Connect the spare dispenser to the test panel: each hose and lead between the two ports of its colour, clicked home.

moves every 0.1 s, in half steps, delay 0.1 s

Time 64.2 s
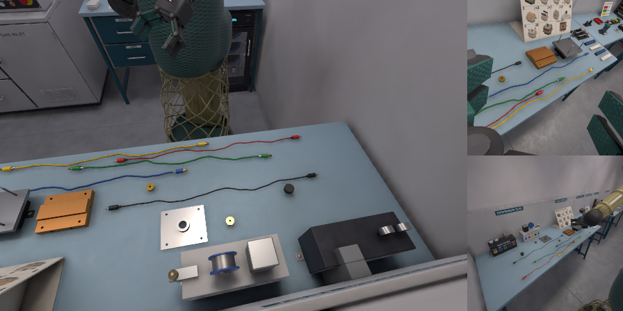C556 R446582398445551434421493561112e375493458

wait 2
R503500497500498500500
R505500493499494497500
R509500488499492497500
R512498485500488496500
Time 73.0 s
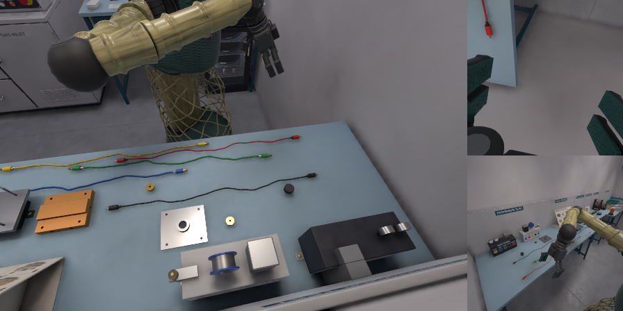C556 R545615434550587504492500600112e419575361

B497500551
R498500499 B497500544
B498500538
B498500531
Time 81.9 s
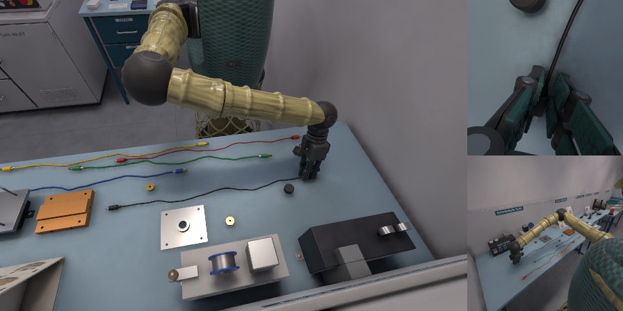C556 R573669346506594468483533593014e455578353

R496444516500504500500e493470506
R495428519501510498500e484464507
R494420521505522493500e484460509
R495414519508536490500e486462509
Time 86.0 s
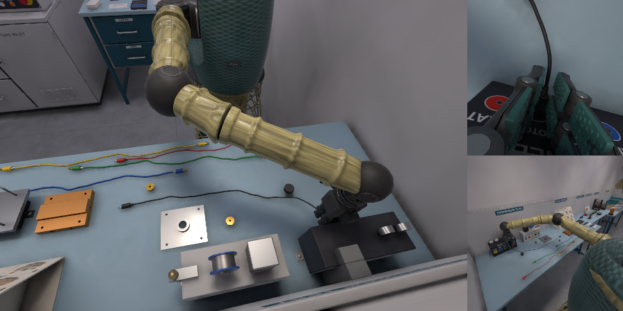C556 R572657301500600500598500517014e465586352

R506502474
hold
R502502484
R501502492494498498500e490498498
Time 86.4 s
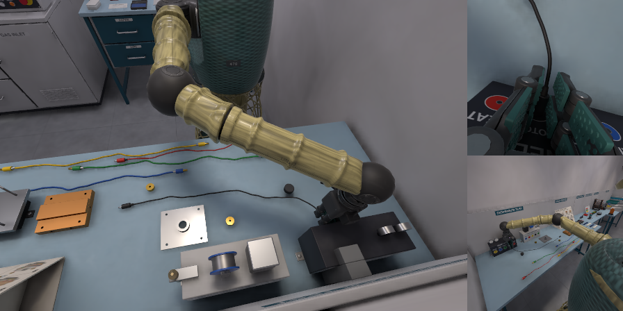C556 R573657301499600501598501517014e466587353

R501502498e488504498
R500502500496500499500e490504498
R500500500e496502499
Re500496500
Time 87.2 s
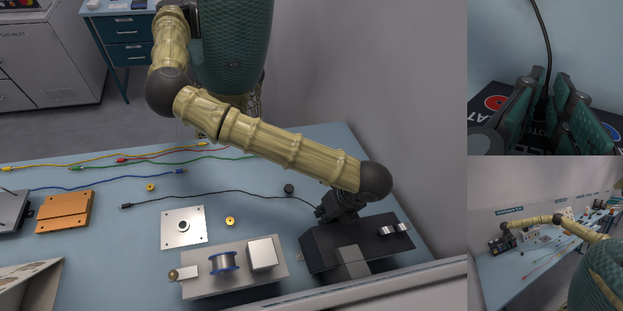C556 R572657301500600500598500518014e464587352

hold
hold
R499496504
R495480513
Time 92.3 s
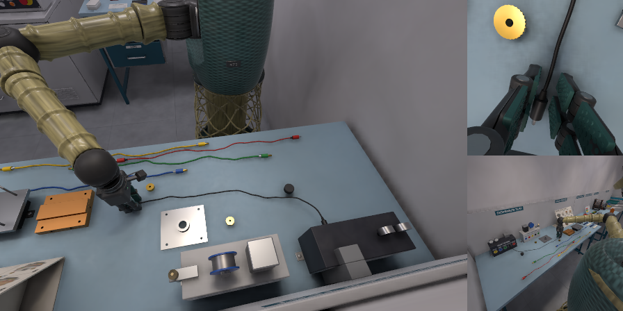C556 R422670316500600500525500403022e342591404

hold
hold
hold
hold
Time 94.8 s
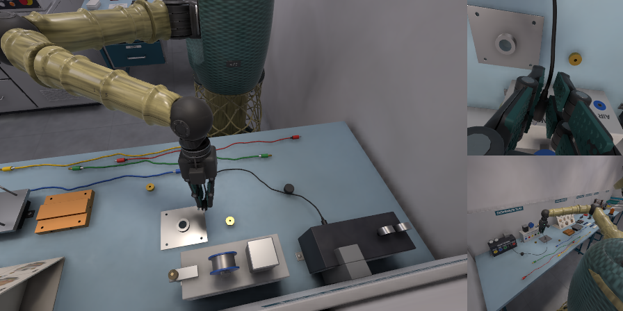C556 R485634307507595470600494503014e373571377

R507596460538482512500e569546449
R508582452523490507500e558542460
R509550454510496502500e542528473
R508522462e528518483
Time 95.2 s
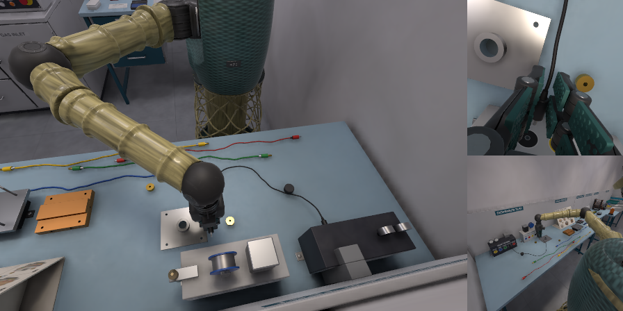C556 R487655298500600500598500517014e388581366

R504504478
hold
hold
hold
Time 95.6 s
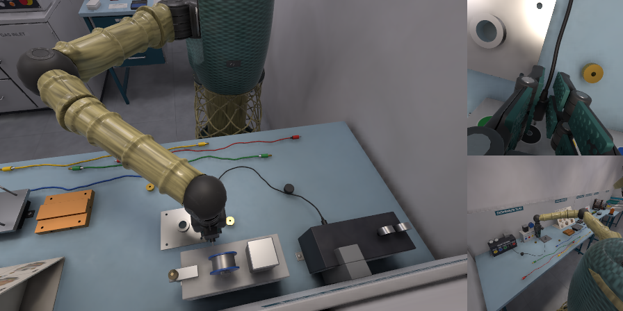C556 R488658293500600501598500518014e392584363

hold
R501500492
R501500485
R502500484
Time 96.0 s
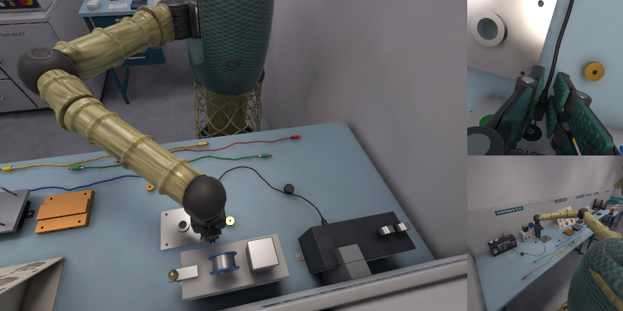C556 R488658292500600501598500518014e392583363

R503498486
R502498488
R502498488
R505500487
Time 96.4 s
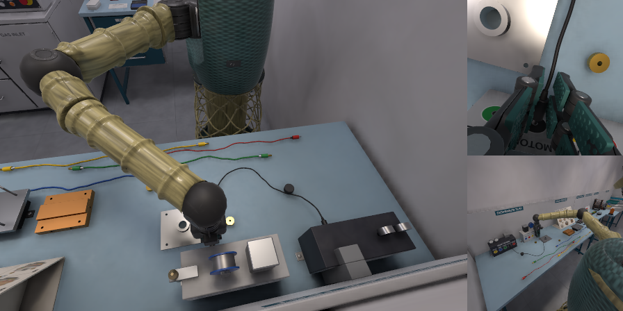C556 R488658289500600501598500518014e394583362

R505500482
R505500481497500501500
R505500476494500500500e505506498
R505500476
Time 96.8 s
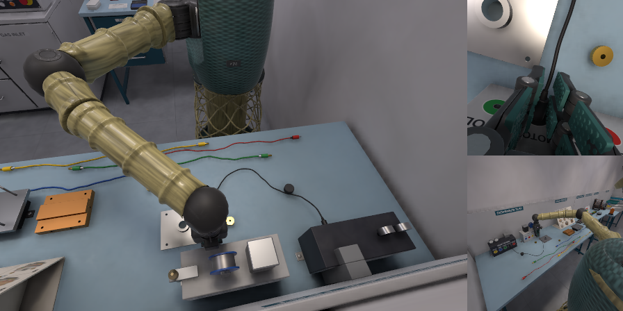C556 R489658286500600501598500518014e397583361

R506500472
R506502472
hold
R503502486
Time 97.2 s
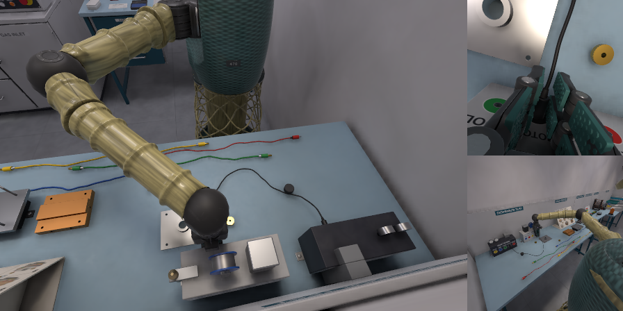C556 R489658286499600501598501517014e398584361

R502502494494500498500
R501500498496500499500
R502500501498498499500
R504500501
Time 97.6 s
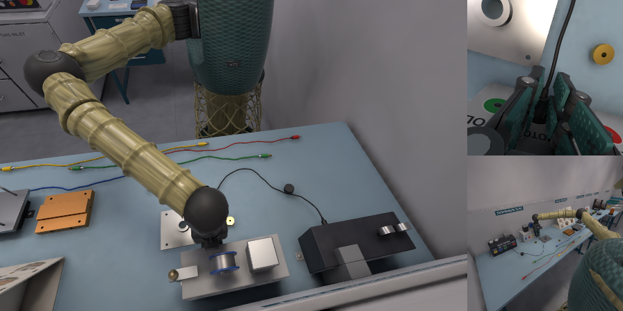C556 R489658286500600500598500517014e397584361

R504500501
hold
hold
R503500503501500498514
hold
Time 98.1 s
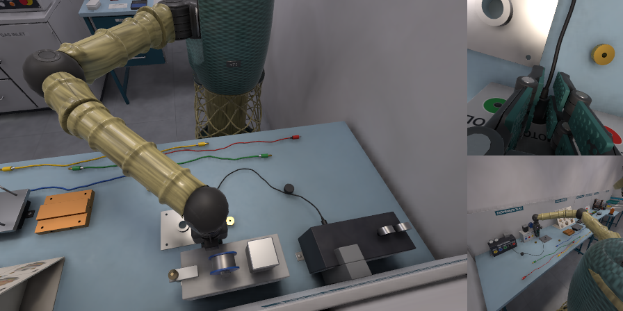C556 R489658286500600500598500518014e397583361

hold
R500500500
R500490506
R498472521e484490509
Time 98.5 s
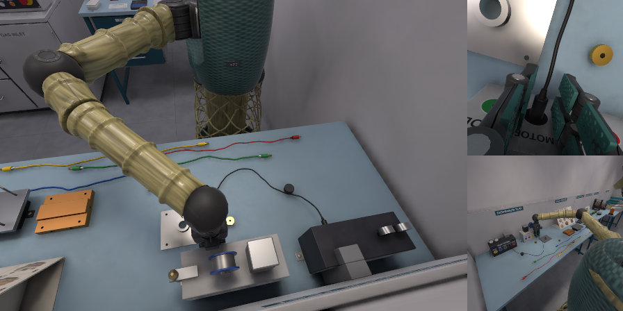C556 R489658286500600500598500518028e396584362

R501452541497498501522e475478514
R510442564493494502500e466468521
R518444576481488499500e457462528
R524454578469478497500e448466534
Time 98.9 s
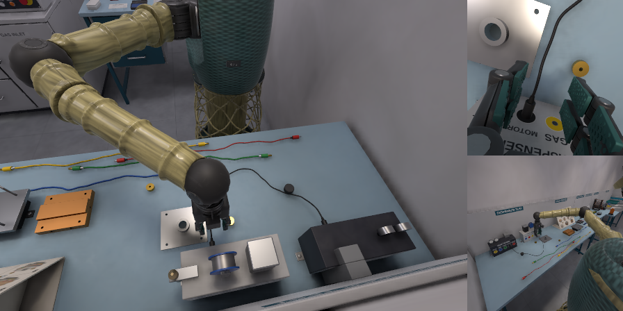C556 R490648297500600495598501521050e391579365

R528466577463468496500e451474533
R532476574460458498500e456480530
R536484574461452500500e465484525
R539488577463450501500e473492520
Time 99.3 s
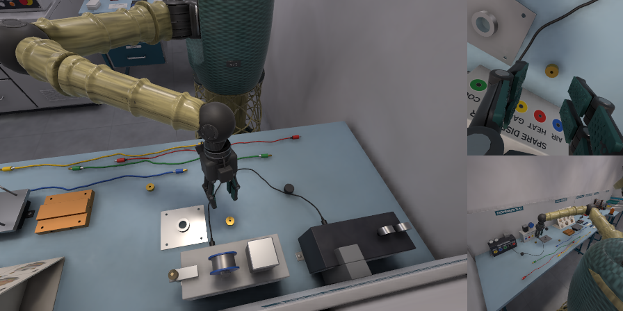C556 R496641314507594467589509545050e381572372

R544492581470446506500e487490512
R548496587480444512500e506486502
R554498594491442518500e524478492
R555500596495442524500e538472485
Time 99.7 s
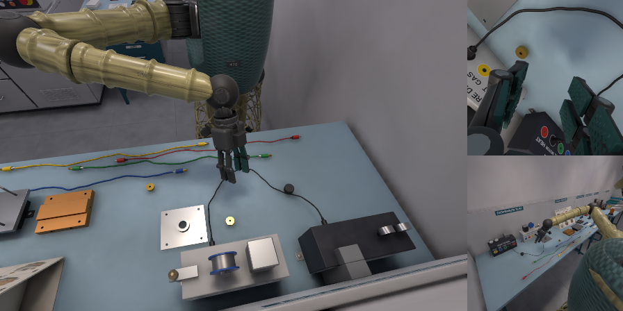C556 R507639333518587454562526574050e378570375

R554504594500444528500e557464479
R553508591506448534500e579456472
R553514591511452538500e596456468
R558526595509456538500e617466463
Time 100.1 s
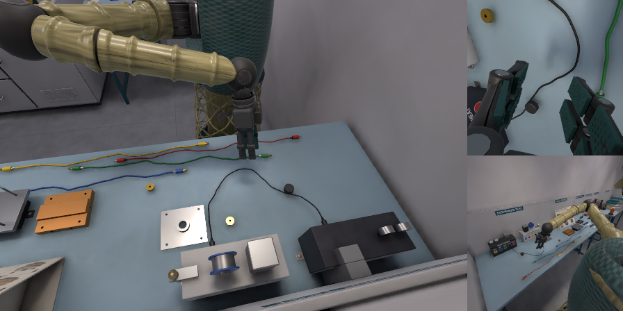C556 R518640353515591462519535592050e390561370

R556542584507466531500e617482463
R545562560505478521500e601504466
R531568531502488511500e571524472
R517556506e538530480
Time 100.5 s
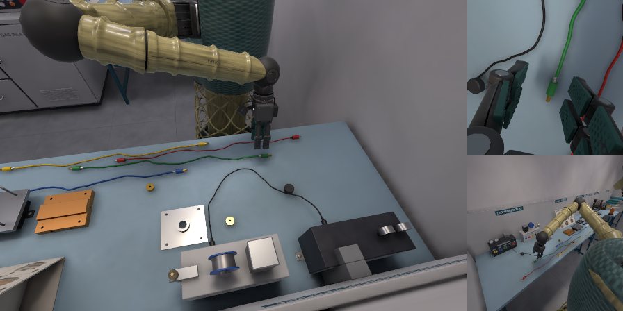C556 R529651369504594467491533594050e414557362

R505536498e515526489
R501514498e501510496
hold
hold
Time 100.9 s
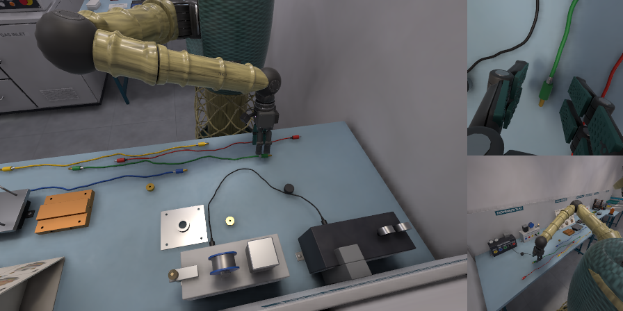C556 R531658369503595468490532594050e419562359

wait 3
R500500500
hold
hold
R500516500500502500472
R503532499
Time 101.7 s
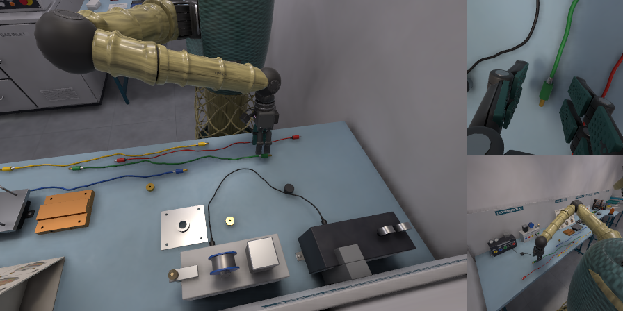C556 R531658369504595468490532594050e419562359

R503540497500502500500e512528490
R502540494500502500500e512532490
R500532494500502500500
R500522494
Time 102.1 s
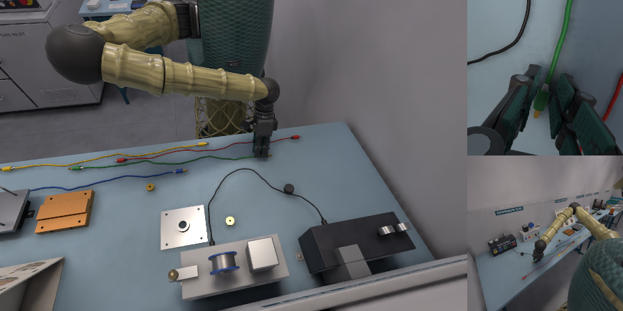C556 R531667368503595468492532594022e421567357

hold
R500502500
R500502500500500500478
hold
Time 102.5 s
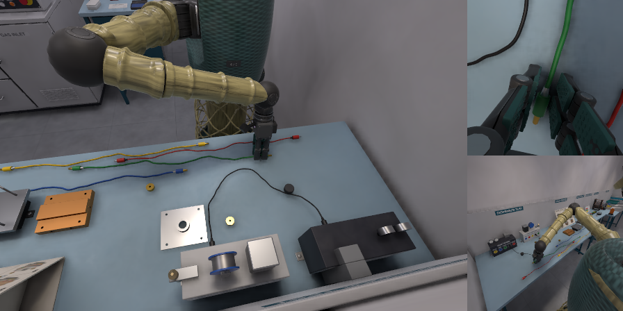C556 R531669368503595468492532594022e422569357

hold
hold
hold
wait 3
R502480507
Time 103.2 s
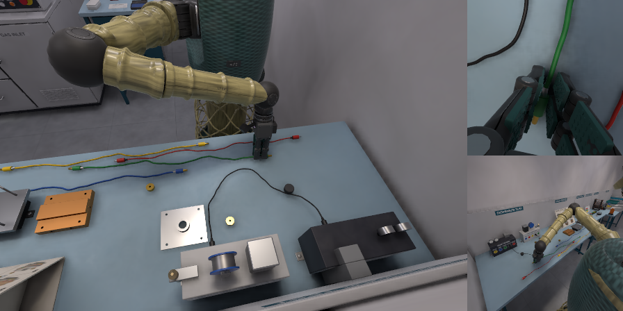C556 R531669367503595468492532594014e422569357

R504454512e499472508
R509424514e497456514
R514404514e499444519
R519390512e500436523
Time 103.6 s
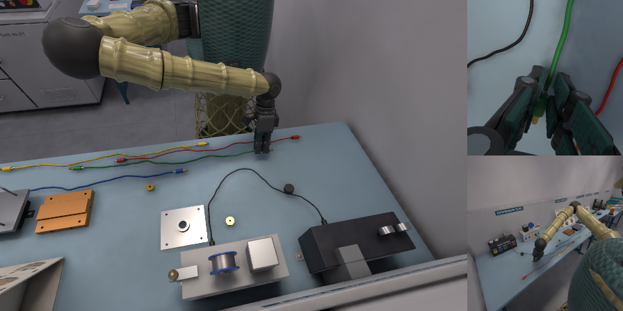C556 R532659370503595468492532594014e421563359

R525384507501502498500e497436525
R532384500501508487500e489448524
R540388492499514476500e477464521
R553402473499524463500e476486512
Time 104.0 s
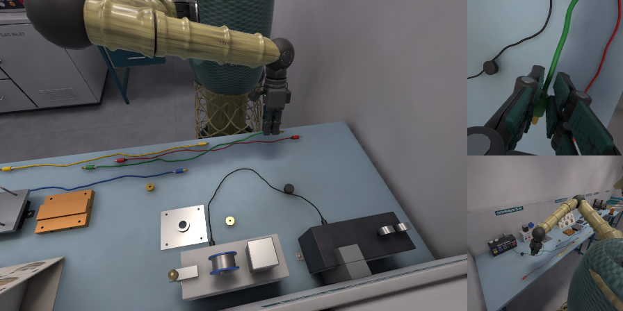C556 R536637371504595468494532594014e420550364

R565420454500532455500e478504502
R574446434503538454500e497522490
R581470422505544455500e515532482
R582492414510548463500e539534476
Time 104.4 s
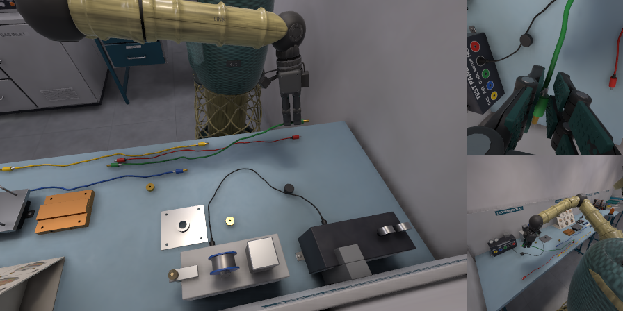C556 R550616362526590465527528592014e417549365

R582508409514552469500e557534475
R580526409517556472500e566540474
R573538410518556475500e572546474
R561552419523554485500e576548476
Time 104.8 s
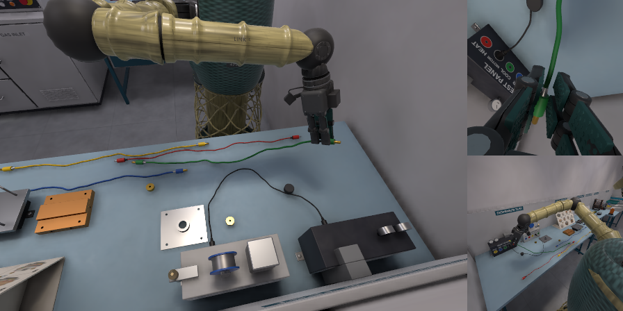C556 R568617343533587463565508576014e429557359

R551564429529552496500e585548479
R536576445536550507500e586548484
R523584457538546517500e584552487
R512594464540538524500e585560490
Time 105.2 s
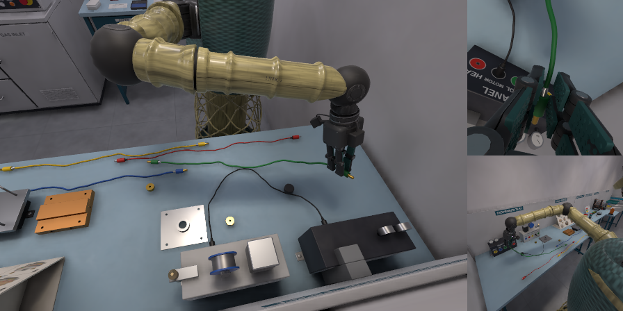C556 R579630327523593472589491544014e446567355

R507598466539530526500e586568492
R508590458529520520500e572560497
R510576452515512510500e558552499
R508546456505506504500e536536501
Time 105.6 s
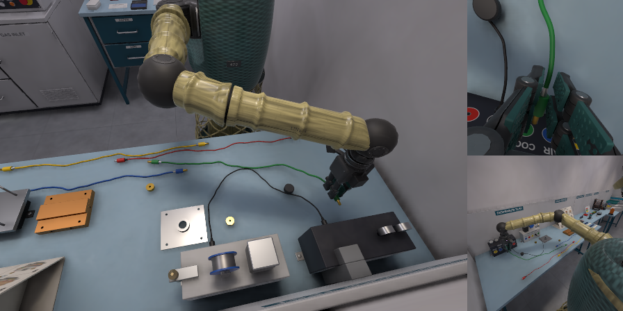C556 R581648320504600495598498522014e465581353

R505520464e523520500
R502504477
hold
hold
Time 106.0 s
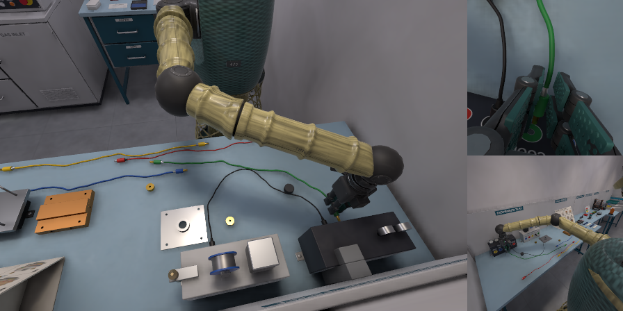C556 R583657311500600500598500518014e470587353

hold
R503500493
R503500486
R502502484
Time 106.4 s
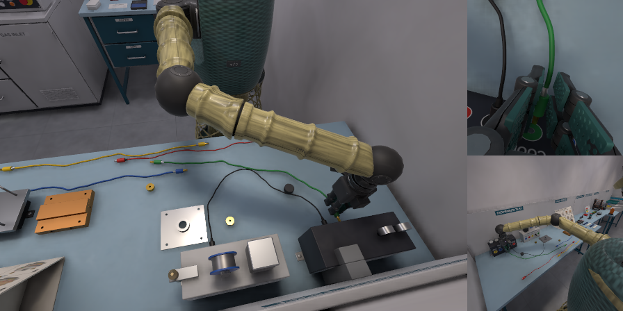C556 R583657310500600499598500518014e471586353

R503500486
R502498488
R502498490
R502500488
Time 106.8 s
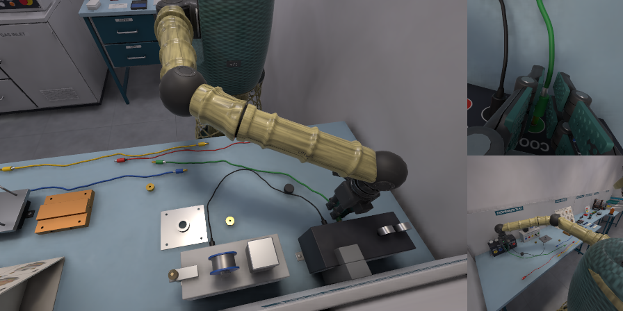C556 R584657307500600499598500518014e473587354

R503500486
R504502484
R505502481
R505502481e510508502
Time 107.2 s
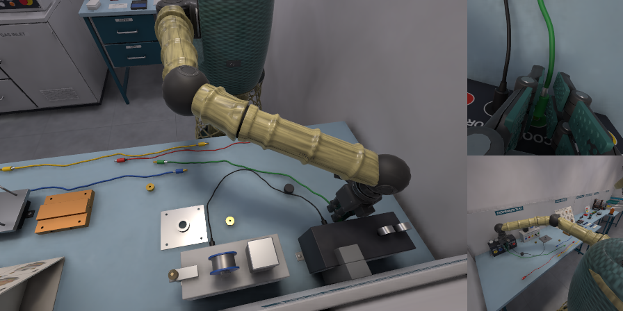C556 R584657305500600500598500517014e474587354

R506502474494498498500e509508499
R507502471e506504500
R507502471
R506502472493500497500
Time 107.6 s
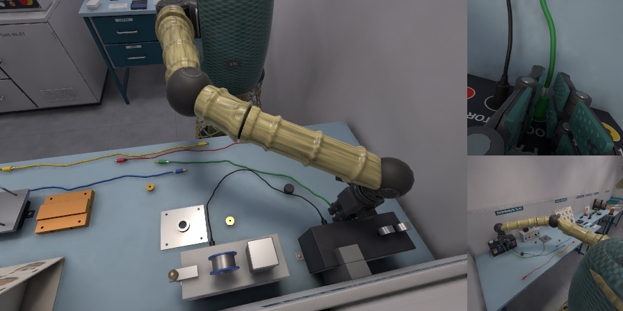C556 R584657303499600500598500518014e476588354

R506502474493500497500
R505502482
R503502493494498498500
R501502496496498499500
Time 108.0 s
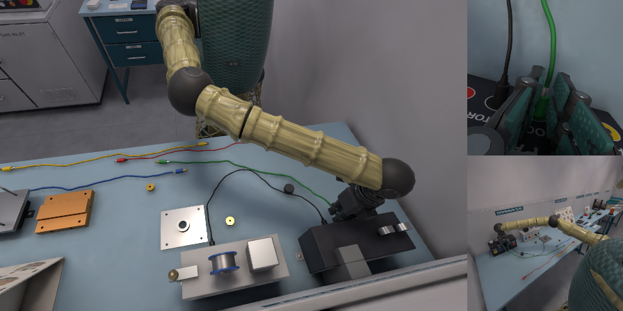C556 R584657303499600500598501517014e477588354

R500502500
hold
R502500501
hold
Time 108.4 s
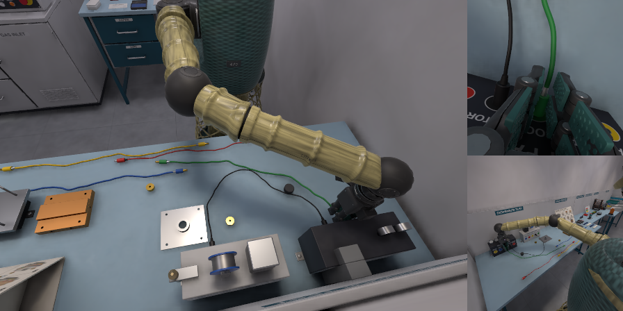C556 R584657303500600499598500518014e475587354

hold
R502500501500500500513
hold
hold
R500500500
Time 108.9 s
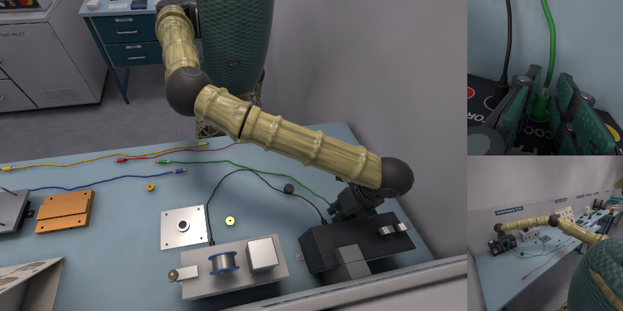C556 R584657303500600500598500518028e476587354

R495490507
R493472519e482488497
R483452534497500497522
R464438548494502493500
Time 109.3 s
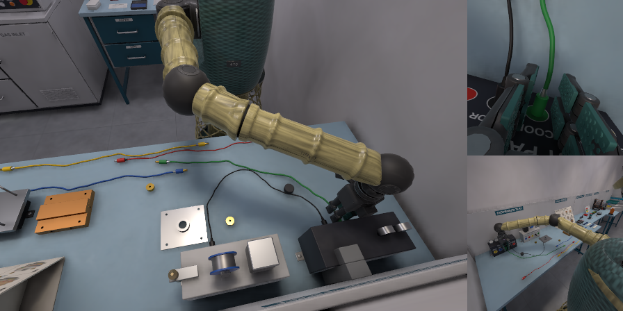C556 R584655304500600499598501518028e474586354

R448436551487506489500e395448494
R438450549477510481500e373456496
R433466545471514474500e362460503
R429474541471518470500e361466511
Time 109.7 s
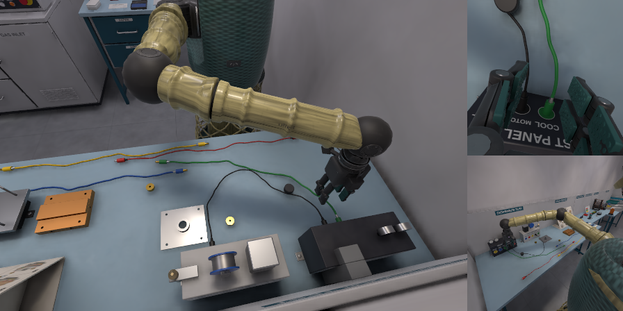C556 R574642316509599487599493514050e452575353

R422480541473524470500e365474517
R414484540475530469500e369482523
R404490543485536473500e377494526
R393496545500542478500e387504527
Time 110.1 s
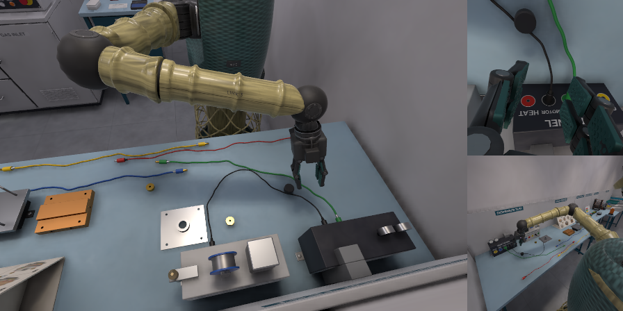C556 R556637325526589463596472500050e422569357

R387500542509546482500e396508531
R385502542512546485500e397510535
R385502544514546486500e399512540
R384502545514548486500e399514545
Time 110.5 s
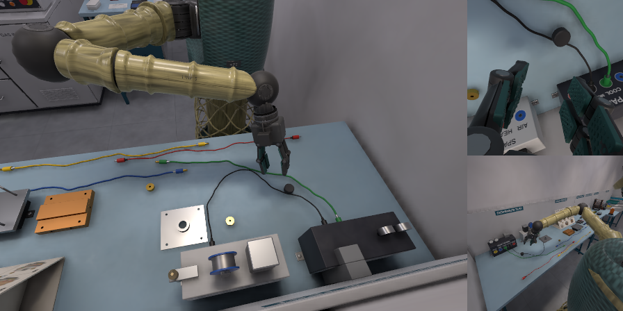C556 R532637335526586456585458469050e398571364

R387502544511548487500e404512549
R387502544509546488500e404512555
R385502544509546488500e404516562
R385502544509548488500e406516567
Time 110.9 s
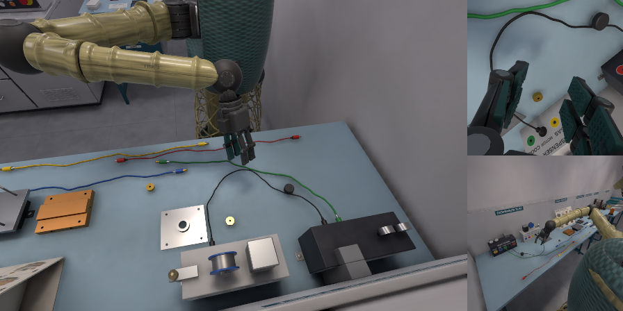C556 R510637343521586454566453442050e375574375

R385502544512548490500e410516573
R385502544518548492500e412516578
R385504542523546496500e421516579
R385510542532542501500e430518576
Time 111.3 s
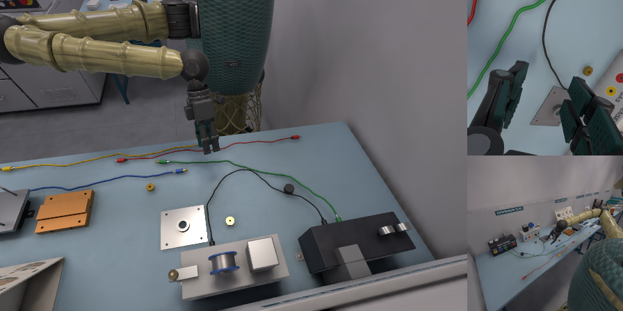C556 R481637355513589456532454417050e354578392

R386522540531536503500e433526579
R389536532522530504500e434536584
R403554523512522502500
R428572509506514502500
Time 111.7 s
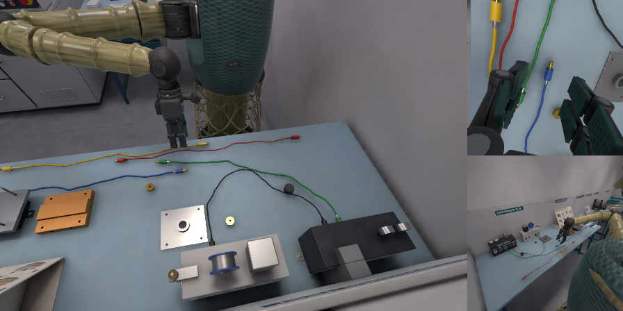C556 R456642363503596471507471405050e338584411

R455572495501508503500
R480558490
R495536492
hold
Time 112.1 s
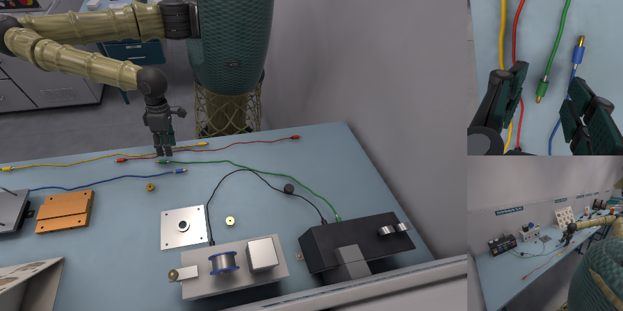C556 R445657364501596473501473404050e332591420

R500502500
hold
hold
R502498501500500500472
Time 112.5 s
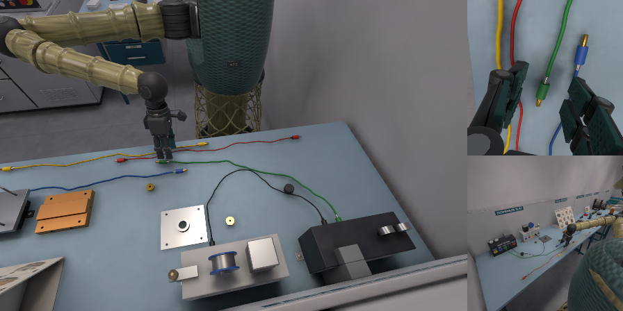C556 R444659363500596473501473404050e332592420

hold
hold
R500500500
hold
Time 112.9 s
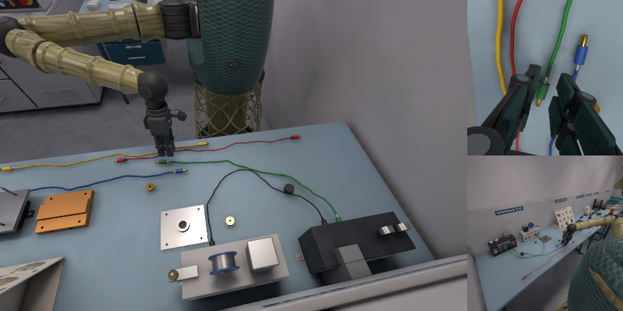C556 R444658363500596473501473404021e332592420

hold
R501508498
R499522491
R499532485
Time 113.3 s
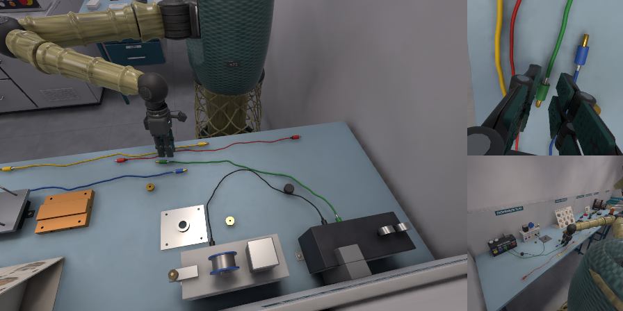C556 R444660363500596473501473404022e332592420

R501538485
R502536490502502501500
R500526494
R501514496
